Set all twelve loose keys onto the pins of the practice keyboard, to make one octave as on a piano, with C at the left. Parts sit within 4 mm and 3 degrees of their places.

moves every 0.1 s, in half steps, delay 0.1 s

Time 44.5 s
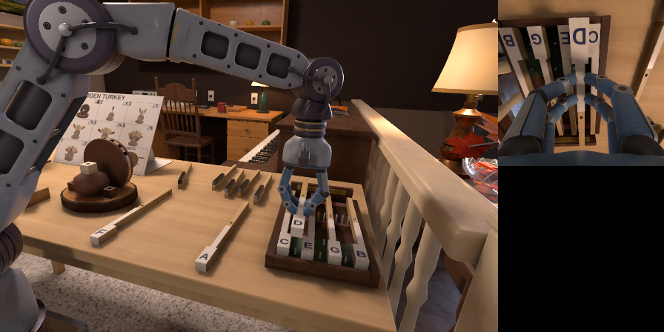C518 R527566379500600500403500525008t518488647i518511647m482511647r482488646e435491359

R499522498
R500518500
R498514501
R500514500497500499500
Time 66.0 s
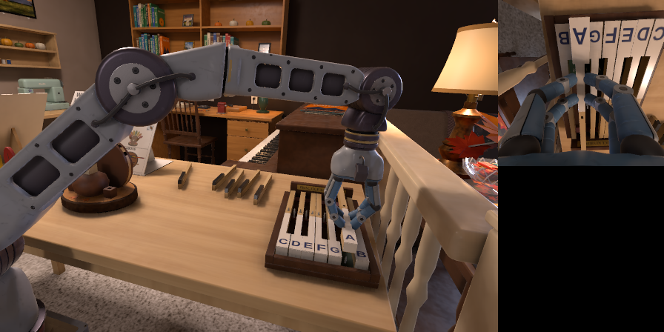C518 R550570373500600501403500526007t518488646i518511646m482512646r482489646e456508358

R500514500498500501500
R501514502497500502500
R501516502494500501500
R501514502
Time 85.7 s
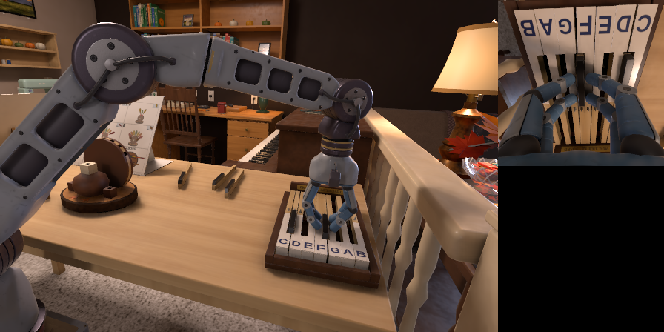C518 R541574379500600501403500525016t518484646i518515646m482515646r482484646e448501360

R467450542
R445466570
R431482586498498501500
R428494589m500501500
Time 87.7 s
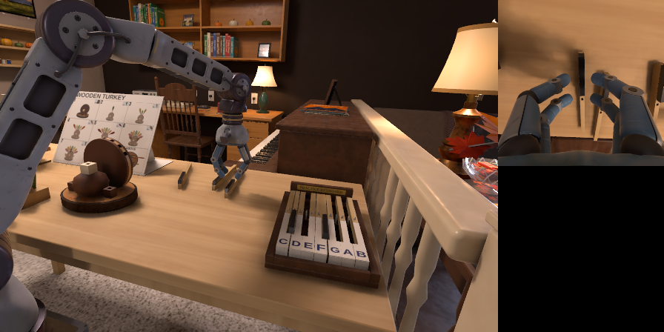C518 R486573446500600500402500520030t518477646i518523646m482523646r482478646e418489383

R498514501i500499500m500499500r500501500
R497528502t500504500i500496500m500496500r500504500
R498534501
R499530498i500496500m500496500r500504500
R500524500t500503500i500496500m500496500r500504500
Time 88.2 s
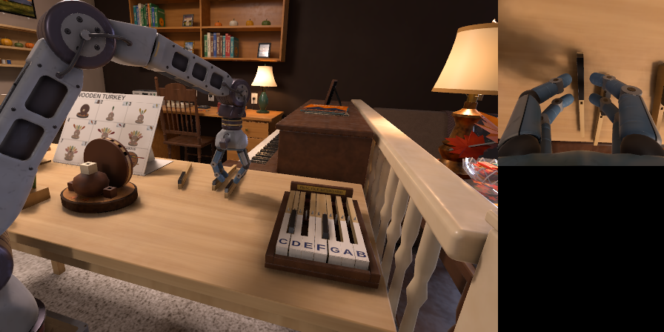C518 R486577447500600500402500520024t518480646i518520646m482520646r482480646e419489384

R500516500t500503500i500496500m500496500r500504500
R500508500t500503500i500496500m500496500r500504500
Rt500503500i500496500m500496500r500504500
Rt500503500i500496500m500496500r500504500
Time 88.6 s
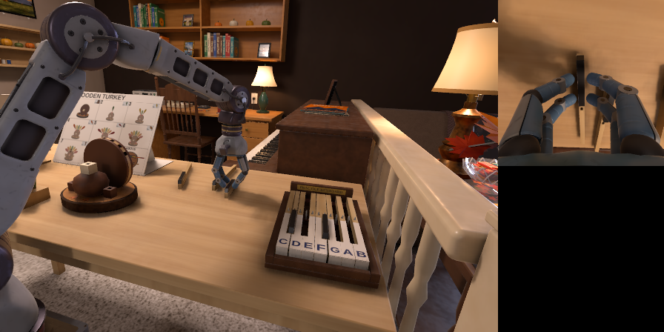C518 R486581447500600500402500520016t518484646i518516646m482515646r482485646e419490385

Rt500503500i500496500m500496500r500504500
Rt500503500i500496500m500496500r500504500
Rt500503501i500499500m500501500r500499500
Rt500499501m500499500r500501500
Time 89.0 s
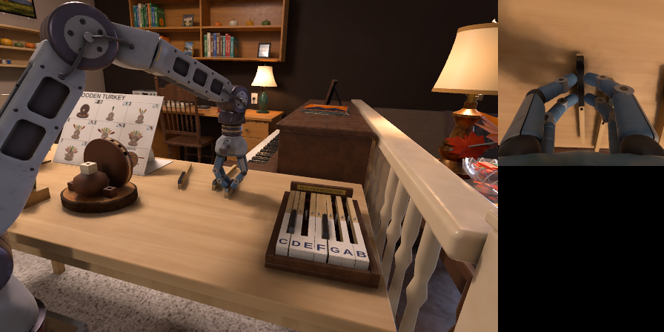C518 R486581447500600500402500520009t518487646i518512647m482512647r482488647e419490385

Rt500503498i500493497m500492497r500508497
R500498500t500507496i500486494m500486494r500514494
R500482500t500511495i500483492m500483492r500518492
R502458499t500510496i500485493m500484493
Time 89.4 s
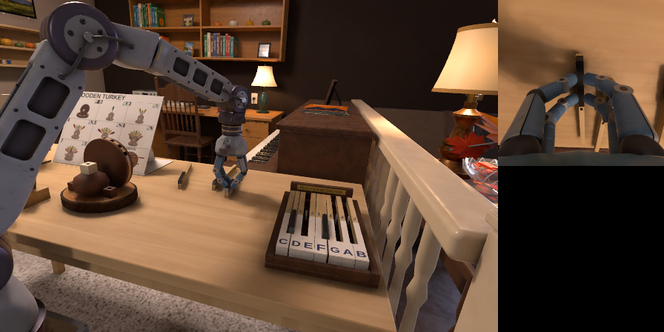C518 R486580447500600500402500520007t518488646i518511646m482511646r482489646e419490385

R506428494i500486494
R513410487
R533412465500502500500t500509496
R552432444
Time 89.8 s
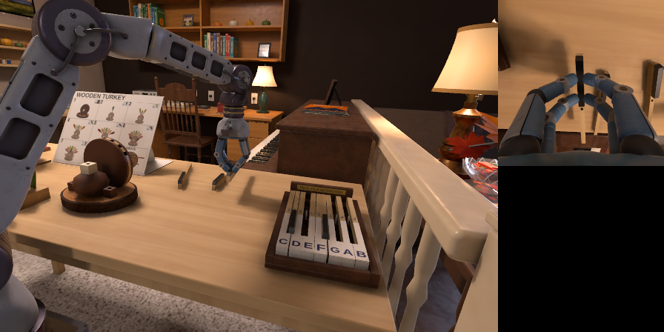C518 R488565445500600500402500520006t518488646i518510646m482511646r482489646e418488382

R569462426
R575486420
R580498417500502500500
R580500417
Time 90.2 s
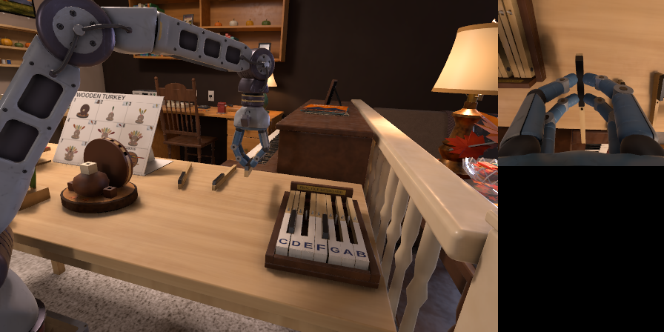C518 R502558429500600500402500521006t518488646i518510646m482511646r482489646e422488377

R580500417
R579502415500502500500
R581500414
R580500417499502498500
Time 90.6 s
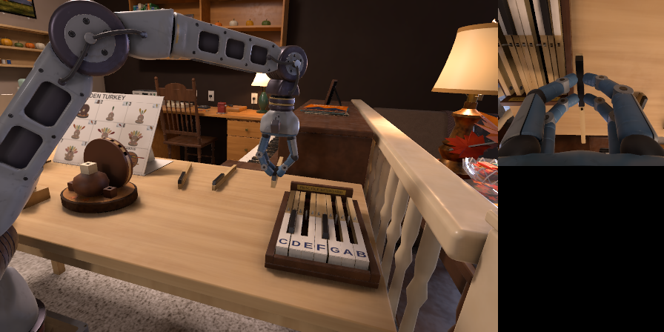C518 R519558412500600501403499522006t518488646i518510646m482511646r482489646e431492372

R580500417499502498500
R580500417
R579500415500502500500
R579500415
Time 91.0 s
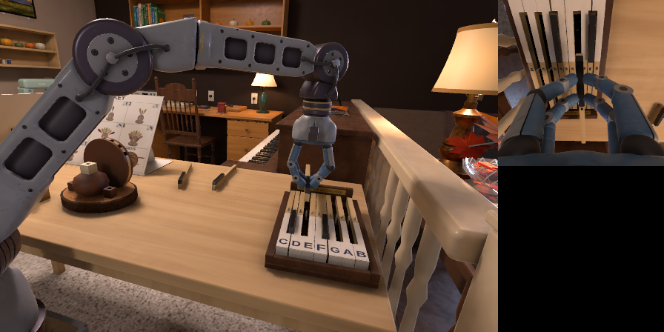C518 R535558395500600500403500523006t518488646i518510646m482511646r482489646e443498367

R579506418
R573514424
R555522445
R534528464499502498500
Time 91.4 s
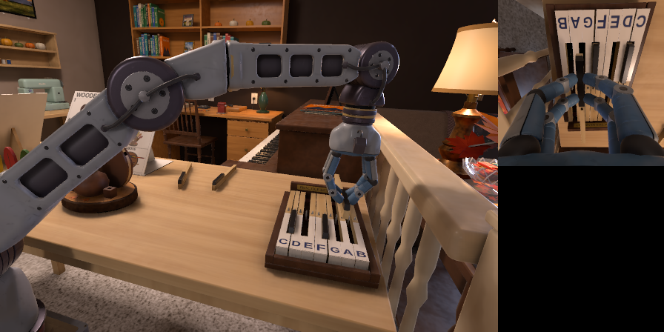C518 R551560378500600500403500524006t518488646i518510646m482511646r482489646e457511362

R515520486
R504508495
hold
hold
R500510500502502499500
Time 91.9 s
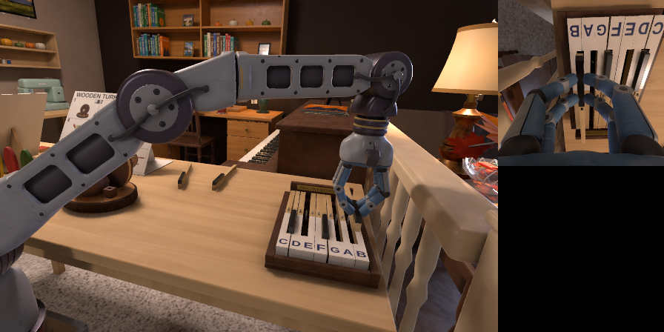C518 R554563375500600500403500525006t518488646i518510646m482511646r482489646e461515360

R500522500504504500500
R500524500
R500520500
R498518501
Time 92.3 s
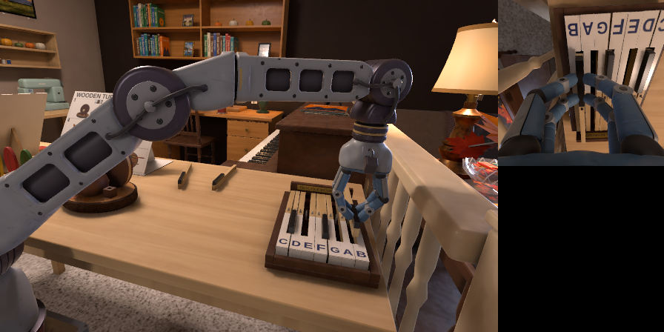C518 R554567375500600502404500527006t518488646i518510646m482511646r482489646e460514359

R500518500
R500522500
R500524500
R500520500
